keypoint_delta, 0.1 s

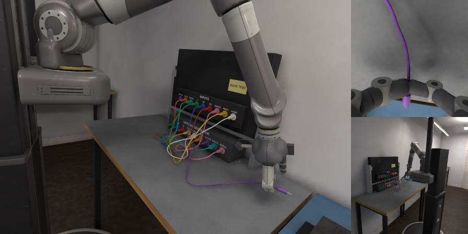R 352 352 531, 28 96 -1, 50 -14 86, 0, tips 0 -12 158, 30 108 169, 0 6 161, -30 106 172. Base. Camera 391, 3 28 96, 99 -11 0

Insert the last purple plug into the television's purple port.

R500481500500500500500500500t500511493i500492505m500482487r500499501 B500500500
